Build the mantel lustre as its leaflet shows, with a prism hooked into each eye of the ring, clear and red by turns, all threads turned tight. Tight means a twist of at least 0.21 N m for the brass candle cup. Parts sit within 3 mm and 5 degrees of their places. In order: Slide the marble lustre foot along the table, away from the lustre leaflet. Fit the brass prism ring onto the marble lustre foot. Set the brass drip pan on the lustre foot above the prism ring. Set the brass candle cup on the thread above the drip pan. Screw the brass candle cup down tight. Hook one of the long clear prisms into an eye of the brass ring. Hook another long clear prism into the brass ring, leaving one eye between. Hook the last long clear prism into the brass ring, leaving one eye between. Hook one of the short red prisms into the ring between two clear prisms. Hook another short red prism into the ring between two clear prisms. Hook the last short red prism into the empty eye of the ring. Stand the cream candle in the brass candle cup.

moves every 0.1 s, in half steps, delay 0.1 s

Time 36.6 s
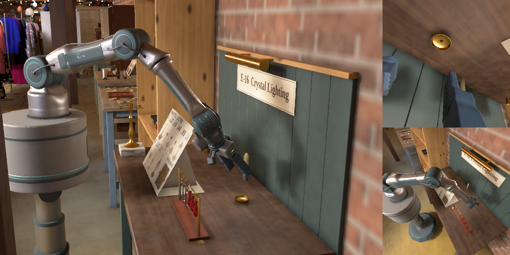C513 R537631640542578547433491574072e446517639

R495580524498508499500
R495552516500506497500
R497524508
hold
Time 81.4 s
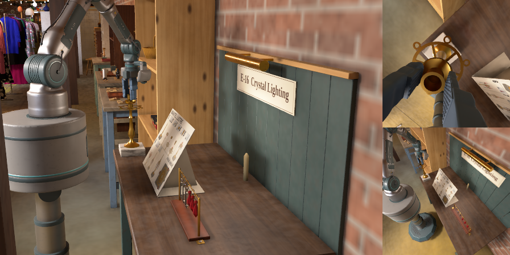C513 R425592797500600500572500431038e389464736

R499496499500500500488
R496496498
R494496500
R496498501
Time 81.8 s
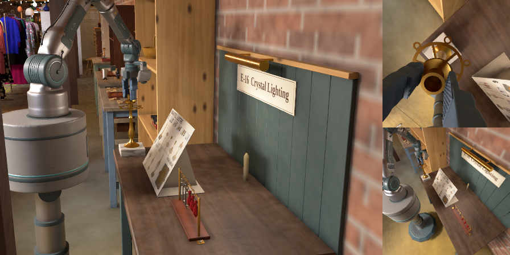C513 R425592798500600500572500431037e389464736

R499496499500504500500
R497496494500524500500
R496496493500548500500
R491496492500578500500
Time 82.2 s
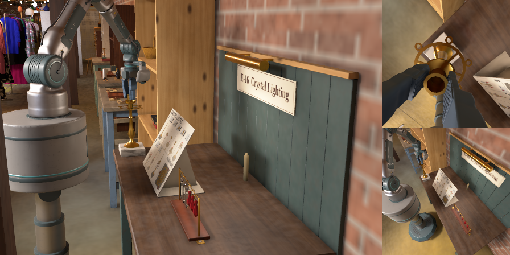C513 R424592798500600500568500426029e389464736

R489496492500602500500
R488496493500614500500
R487496496500614500500
R486496499500614500500
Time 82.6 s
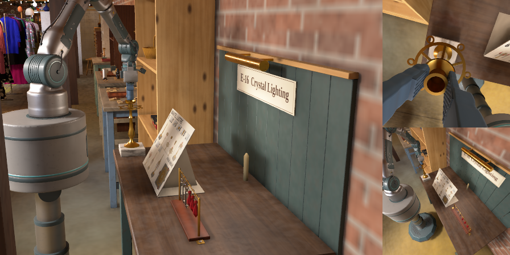C513 R422592797500600500508500400029e388463736

R488496501500616500500
R489496504500616500500
R490496506500616500500
R493496507500614500500
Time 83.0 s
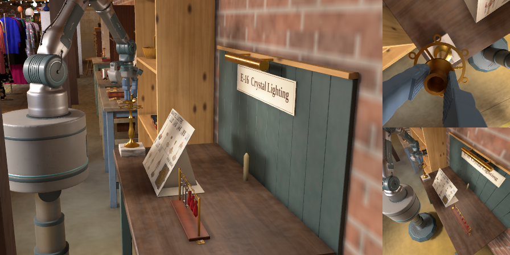C513 R419592798501600500433500426029e386463736

R496496509500614500500
R498496510500616500500
R500496510502616500500
R504496510502616500500
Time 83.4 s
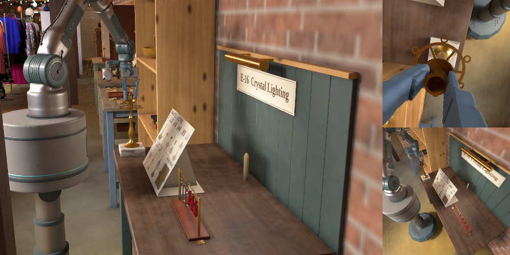C513 R418592801500600499400500499028e386464738

R506496509502616500500
R509496507502616499500
R511498505502614499500
R511498503501614499500
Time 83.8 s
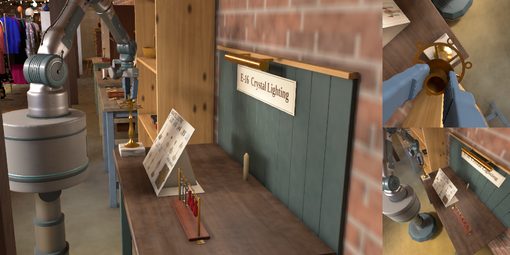C513 R419592803499600500431500573028e387465739

R514498500500616500500
R514498497500616500500
R515498494500616498500
R513498491500614498500
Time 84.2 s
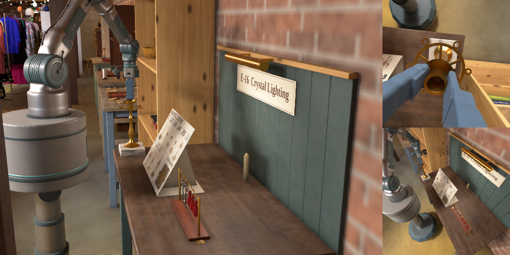C513 R422592804499600500507500600028e388466740

R511498489499614498500
R511498486499614498500
R509498485499616498500
R506498484498616499500
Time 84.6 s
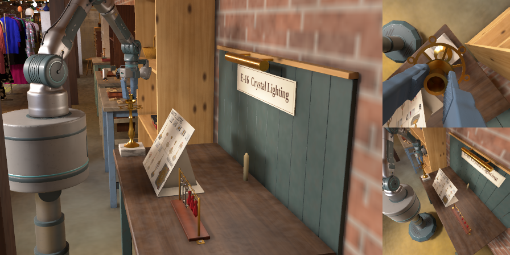C513 R424592803499600501577500563028e389466739

R502498483498612499500
R500496485498592499500
R499496488498566500510
R499496492500536500500
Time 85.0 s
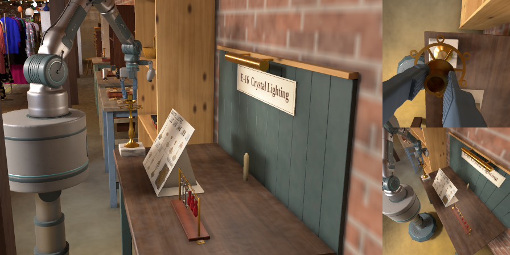C513 R425592800500600501600500492028e390465738

hold
R501496496500502498500
R500498498500496498500
R500498500500476500500
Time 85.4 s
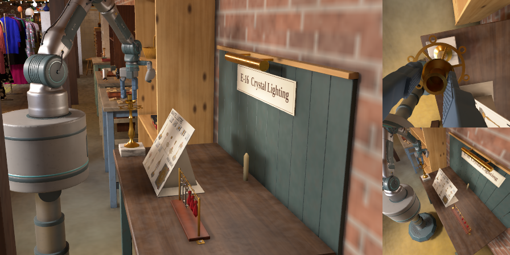C513 R426592800500600501597500476039e389465737

R505498503500452500500
R503498508500422500500
R499498512500398500500
R493496514500388502500
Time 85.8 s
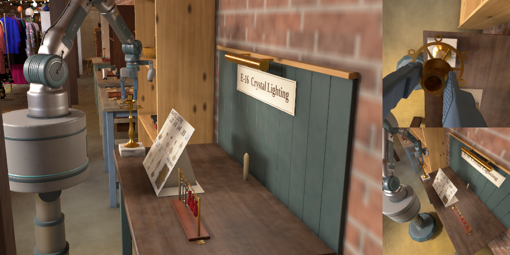C513 R426592801500600500600500507039e390466738

R490496512500386500500
R488496510502384501500
R485496506502384501500
R483498504501386502500
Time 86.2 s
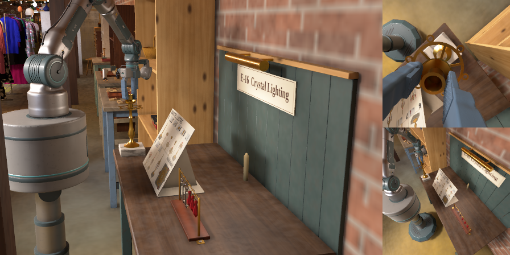C513 R425592804500600500563500578039e389467740

R480498501500386500500
R481498497500384500500
R483496493500384500500
R485496490502386502500
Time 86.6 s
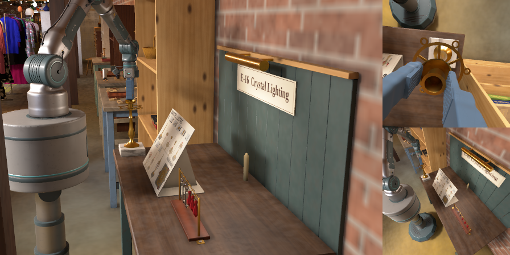C513 R421592805500600499486501599039e387466740

R486496486501386503500
R486498484500384500500
R488498483500384500500
R492498481500386500500
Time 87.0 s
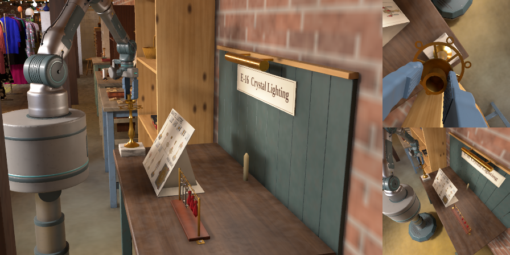C513 R418592803500600500418500557039e386465739

R498496479500386500500
R502496477500384500500
R502496478500384502500
R506498481500386502500
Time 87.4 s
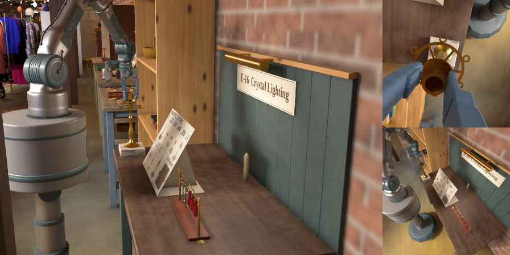C513 R418592800500600500402500479039e385463737

R510498483500386500500
R512498487500386500500
R515496489500384500500
R517496493500384500500
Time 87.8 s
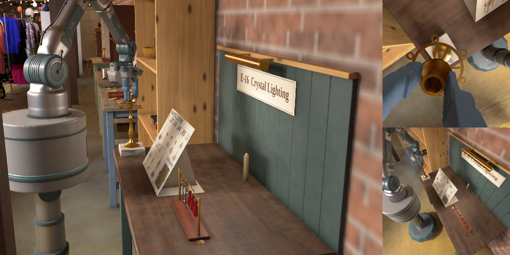C513 R420592797500600500449500414039e387462736

R518498496499384498500
R516498500500386498500
R514498501500390500500
R512496502502408501500
